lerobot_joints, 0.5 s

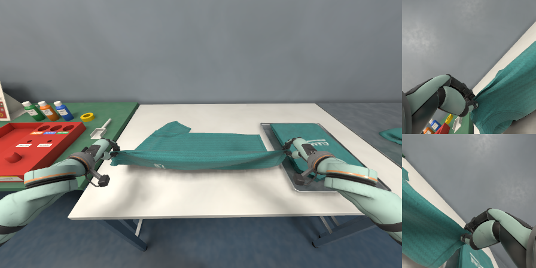R joints 15 63 -3 133 39 -70 70, 517 -314 145, 52 0 -85, 85 1 52, 0, tips 15 36 103, 19 46 106, 5 44 104. L joints 15 63 -4 134 39 -72 72, 514 308 146, 52 0 -85, -85 0 -52, 0, tips 15 -33 104, 18 -47 105, 5 -46 105. Torso joints 192. Base. Head 0 30. Camera 184 0 519, 75 0 -66, 0 -100 0
{"right_j1.pos": 15.0, "right_j2.pos": 62.6, "right_j3.pos": -2.7, "right_j4.pos": 132.9, "right_j5.pos": 39.4, "right_j6.pos": -70.3, "right_j7.pos": 70.0, "right_grip.pos": 0, "right_thumb_x.pos": 15.1, "right_thumb_y.pos": 35.5, "right_thumb_z.pos": 103.2, "right_index_x.pos": 18.9, "right_index_y.pos": 46.4, "right_index_z.pos": 105.5, "right_middle_x.pos": 5.4, "right_middle_y.pos": 43.9, "right_middle_z.pos": 104.2, "left_j1.pos": 15.4, "left_j2.pos": 62.9, "left_j3.pos": -3.7, "left_j4.pos": 134.2, "left_j5.pos": 38.9, "left_j6.pos": -72.2, "left_j7.pos": 72.1, "left_grip.pos": 1, "left_thumb_x.pos": 15.1, "left_thumb_y.pos": -33.4, "left_thumb_z.pos": 103.6, "left_index_x.pos": 18.5, "left_index_y.pos": -46.7, "left_index_z.pos": 105.4, "left_middle_x.pos": 5.4, "left_middle_y.pos": -46.3, "left_middle_z.pos": 105.4, "t1.pos": 191.6, "forward.pos": 0.0, "left.pos": 0.0, "turn_left.pos": 0.0, "pan.pos": -0.1, "tilt.pos": 30.0}

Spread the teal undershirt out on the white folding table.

{"right_j1.pos": 4.9, "right_j2.pos": 59.7, "right_j3.pos": -1.9, "right_j4.pos": 136.7, "right_j5.pos": 32.2, "right_j6.pos": -66.8, "right_j7.pos": 69.4, "right_grip.pos": 0, "right_thumb_x.pos": 16.5, "right_thumb_y.pos": 62.6, "right_thumb_z.pos": 88.0, "right_index_x.pos": 15.8, "right_index_y.pos": 25.8, "right_index_z.pos": 95.2, "right_middle_x.pos": 4.4, "right_middle_y.pos": 34.8, "right_middle_z.pos": 99.1, "left_j1.pos": 5.5, "left_j2.pos": 60.4, "left_j3.pos": -3.4, "left_j4.pos": 138.1, "left_j5.pos": 31.2, "left_j6.pos": -68.9, "left_j7.pos": 72.4, "left_grip.pos": 0, "left_thumb_x.pos": 16.8, "left_thumb_y.pos": -61.7, "left_thumb_z.pos": 88.3, "left_index_x.pos": 15.7, "left_index_y.pos": -26.2, "left_index_z.pos": 95.1, "left_middle_x.pos": 4.4, "left_middle_y.pos": -35.6, "left_middle_z.pos": 99.7, "t1.pos": 192.0, "forward.pos": 0.1, "left.pos": 0.0, "turn_left.pos": 0.0, "pan.pos": -0.2, "tilt.pos": 30.1}
